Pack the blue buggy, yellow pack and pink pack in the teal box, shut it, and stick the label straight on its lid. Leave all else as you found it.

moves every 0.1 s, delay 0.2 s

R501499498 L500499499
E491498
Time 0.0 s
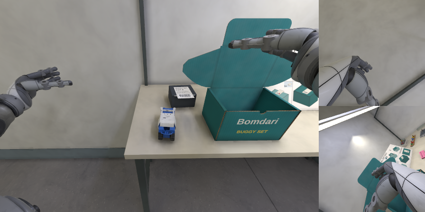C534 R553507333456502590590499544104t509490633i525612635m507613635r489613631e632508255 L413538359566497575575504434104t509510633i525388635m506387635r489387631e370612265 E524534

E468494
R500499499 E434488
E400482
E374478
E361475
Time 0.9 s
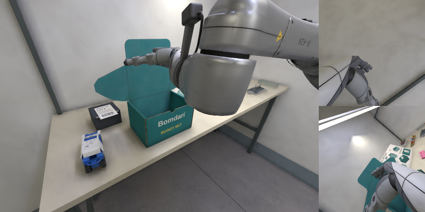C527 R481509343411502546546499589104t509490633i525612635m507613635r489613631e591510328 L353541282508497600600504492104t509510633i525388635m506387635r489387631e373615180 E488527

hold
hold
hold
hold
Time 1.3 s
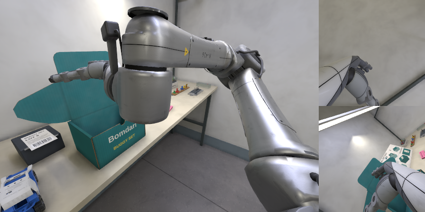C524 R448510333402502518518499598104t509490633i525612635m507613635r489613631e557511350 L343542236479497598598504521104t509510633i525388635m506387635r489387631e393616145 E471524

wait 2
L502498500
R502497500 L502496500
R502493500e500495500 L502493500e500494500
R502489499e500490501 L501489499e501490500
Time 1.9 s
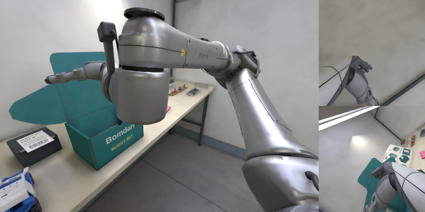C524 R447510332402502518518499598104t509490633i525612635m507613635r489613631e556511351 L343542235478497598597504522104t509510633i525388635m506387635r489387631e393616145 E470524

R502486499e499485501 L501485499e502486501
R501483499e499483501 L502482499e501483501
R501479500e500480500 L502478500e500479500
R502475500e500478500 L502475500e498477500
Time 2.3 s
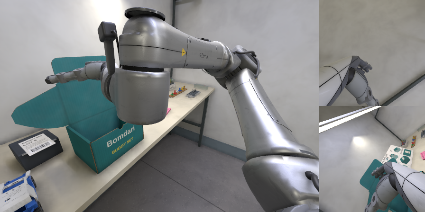C524 R447510332402502518518499598104t509490633i525612635m507613635r489613631e556512351 L343542235478497598597504522104t509510633i525388635m506387635r489387631e393617145 E470524

R502472500e501476499 L501472500e496474500
R502471499e501476499 L501471499e495473500
R501474499e500477500 L501474499e497476500
R502477500e500478500 L501477500e500478501
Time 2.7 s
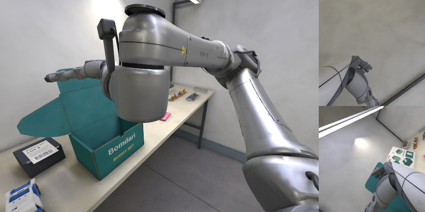C524 R447509332402502518518499598104t509490633i525612635m507613635r489613631e557512351 L343541235478497598598504522104t509510633i525388635m506387635r489387631e392616145 E470524

R502477500e500478500 L502477500e500478501
R502477500e500478500 L502476500e499477500
R502476499e499478500 L502476499e499477500
R502478499e499479501 L501477499e500479500
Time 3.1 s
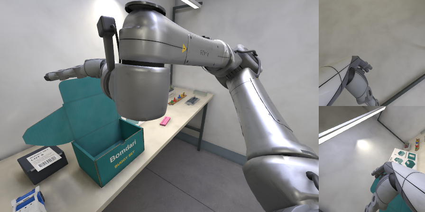C524 R447509332402502518518499598104t509490633i525612635m507613635r489613631e557512350 L343540235478497598597504522104t509510633i525388635m506387635r489387631e392616145 E470524

R501477499e499479500 L501477499e500478501
R501478500e500479500 L501477500e500479501
R502477500e500478500 L502476500e499478501
R502478500e500478500 L502477500e500478500
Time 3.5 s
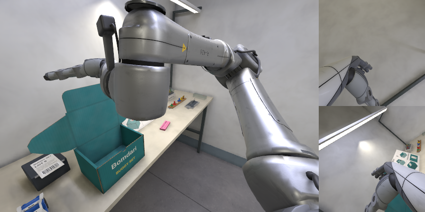C524 R447508332402502518518499598104t509490633i525612635m507613635r489613631e557512350 L343540235478497598597504522104t509510633i525388635m506387635r489387631e392616144 E470524

R502478499e500479500 L502478499e501479500
R502479499e499480501 L502479499e501480500
R502477499e500479500 L501476499e499478501
R502477500e500478500 L501476500e499477501
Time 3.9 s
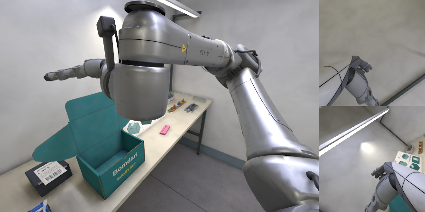C524 R447509332402502517517499598104t509490633i525612635m507613635r489613631e557512350 L343540235478497598597504522104t509510633i525388635m506387635r489387631e392616144 E470524

R502476500e500478500 L502476500e499477500
R502477500e500478500 L502477500e500478500
R502478499e499479500 L502478499e501479500
R502477499e499478500 L502476499e499478501
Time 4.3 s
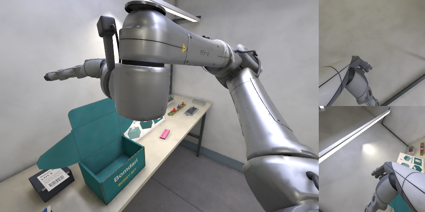C524 R447509332402502518518499598104t509490633i525612635m507613635r489613631e557512350 L343540235478497598597504522104t509510633i525388635m506387635r489387631e392616144 E470524

R502477499e499479501 L502477499e500479501
R502477500e500478501 L501477500e500478501
R502476500e500477500 L501475500e499476500
R502475500e500477500 L502475500e499476500
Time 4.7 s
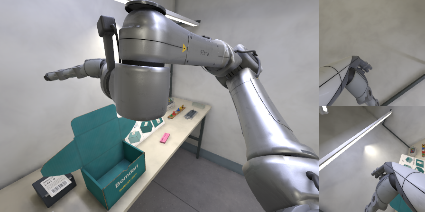C524 R447509332402502518518499598104t509490633i525612635m507613635r489613631e557512350 L344541235478497598597504522104t509510633i525388635m506387635r489387631e392616145 E470524

R502476499e499478500 L502476499e500477500
R502477499e499478500 L502476499e500478500
R501477499e499478500 L502476499e499477501
R502477500e500478500 L502477500e499478501
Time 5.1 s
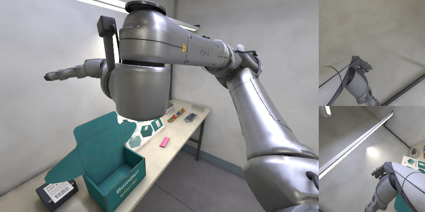C524 R447509332402502518518499598104t509490633i525612635m507613635r489613631e557512350 L343540235478497598597504522104t509510633i525388635m506387635r489387631e392616144 E470524

R502477500e500479500 L502477500e499478501
R502477499e500479500 L502476500e499478500
R502478499e499479501 L502477499e500479500
R502479499e499479501 L501479499e501480500
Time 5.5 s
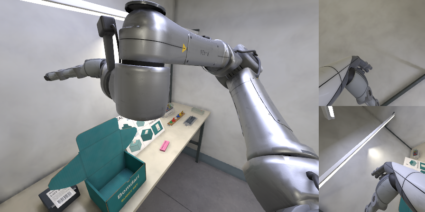C524 R447509332402502518518499598104t509490633i525612635m507613635r489613631e557512350 L344540235478497598597504522104t509510633i525388635m506387635r489387631e392616145 E470524

R502480499e499480501 L501480499e503481501
R502483500e499481502 L502482499e505483501
R502486500e499485501 L502486500e504486501
R502490500e500491500 L502490500e501491500
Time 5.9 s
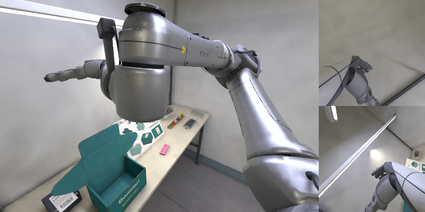C524 R447510332402502517517499598104t509490633i525612635m507613635r489613631e557512350 L343541235478497598597504522104t509510633i525388635m506387635r489387631e392616144 E470524

R502494499e500496500 L502493500e498495500
L502496499
hold
hold
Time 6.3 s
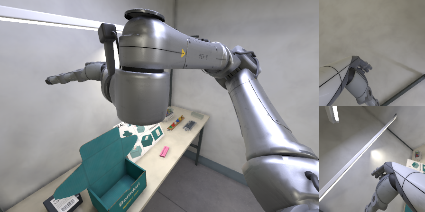C524 R447511332402502518518499598104t509490633i525612635m507613635r489613631e556512351 L343542235478497598597504522104t509510633i525388635m506387635r489387631e394616144 E470524

hold
B499498501
B498492505
B495483511
B492473518
B489463524
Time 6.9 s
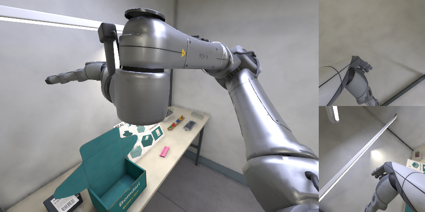C524 R447511332402502518518499598104t509490633i525612635m507613635r489613631e558512351 L344543235478497598598503522104t509510633i525388635m506387635r489387631e395616145 E470524

B487455529
B485447534
B484441538
B483435542
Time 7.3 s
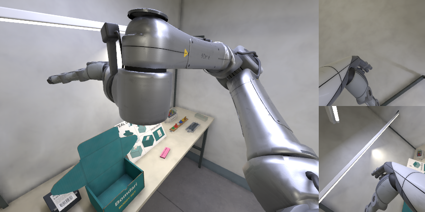C524 R448510333402502518518499598104t509490633i525612635m507613635r489613631e558512351 L344542235478497598598504522104t509510633i525388635m506387635r489387631e394616145 E470524

B482432544
B481430545
B481430545
B481431545
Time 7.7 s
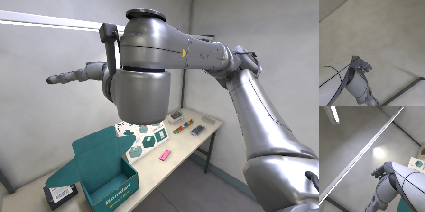C524 R447511333402502518518499598104t509490633i525612635m507613635r489613631e558512351 L344542235478497598598504522104t509510633i525388635m506387635r489387631e394616145 E470524

B482433543
B483438540
B485443536
B486450532
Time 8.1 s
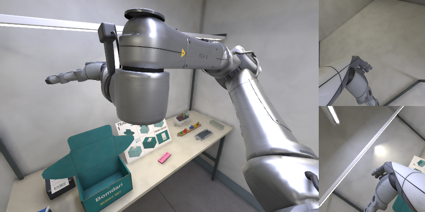C524 R447510333402502518518499598104t509490633i525612635m507613635r489613631e556512351 L343542235478497598597504522104t509510633i525388635m506387635r489387631e393616145 E470524

B488458527
B490467522
B493477515
B496487509
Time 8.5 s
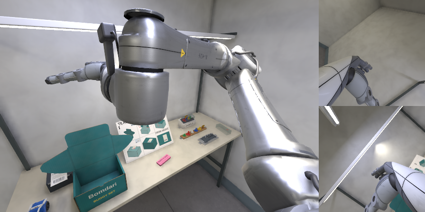C524 R447511333402502518518499598104t509490633i525612635m507613635r489613631e555512350 L343542235478497598597504522104t509510633i525388635m506387635r489387631e392616144 E470524

hold
hold
hold
hold
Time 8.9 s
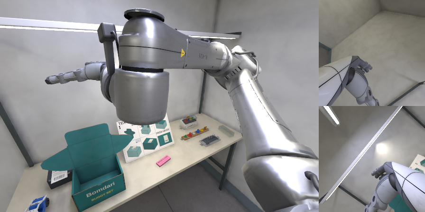C524 R447510333402502517517499598104t509490633i525612635m507613635r489613631e555512351 L343542235478497598597504522104t509510633i525388635m506387635r489387631e392616144 E470524

hold
hold
hold
hold
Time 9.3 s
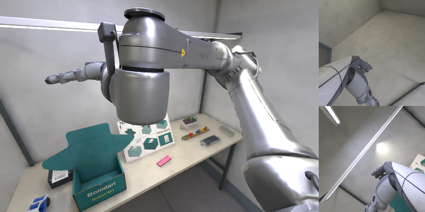C524 R447510332402502518518499598104t509490633i525612635m507613635r489613631e557511351 L344542235478497598597504522104t509510633i525388635m506387635r489387631e394616144 E470524

hold
hold
E501502
E517515
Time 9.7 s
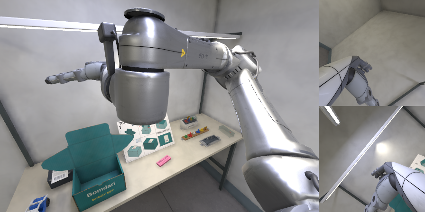C524 R447511332402502518518499598104t509490633i525612635m507613635r489613631e556511351 L343542235478497598597504522104t509510633i525388635m506387635r489387631e394616144 E470524

E545539
E575565
E592580
E585574
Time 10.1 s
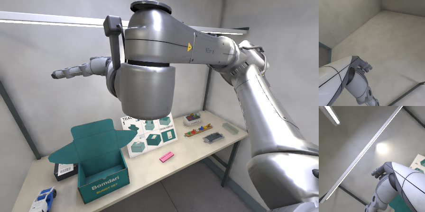C527 R453509335403502523523499597104t509490633i525612635m507613635r489613631e563510348 L344541244483497599599504517104t509510633i525388635m506387635r489387631e389615151 E473527

E558551
hold
hold
hold
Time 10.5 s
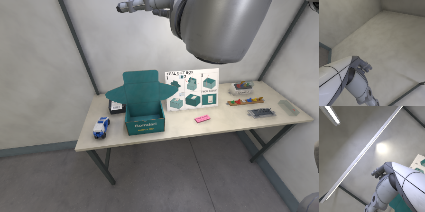C544 R492503348416502554554499584104t509490633i525612635m507613635r489613631e600504322 L359535298518497598598504482104t509510633i525388635m506387635r489387631e370609195 E493544

hold
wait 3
L501498498501500499500
L501497496502501497500
L500494493504503494500
